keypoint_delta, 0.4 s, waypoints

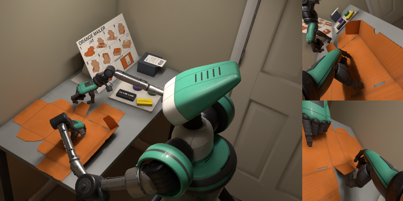R -191 1307 1502, -15 99 -4, -95 -15 -29, 26, tips 17 19 106, 16 76 108, 6 44 74, -10 40 66, -21 39 59. L -183 1344 1289, 0 100 1, -46 1 -89, 67, tips 18 10 123, 13 -101 124, 6 -44 73, -10 -41 65, -21 -40 58. Base. Camera 2158, 8 64 77, 99 -12 0

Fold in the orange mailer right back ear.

R502499508504500501496499498t502499500m500500500r500500500l500500501 L496518497511501514498499486t497493501i502505501m500500500r500500500l500500499 B500500500
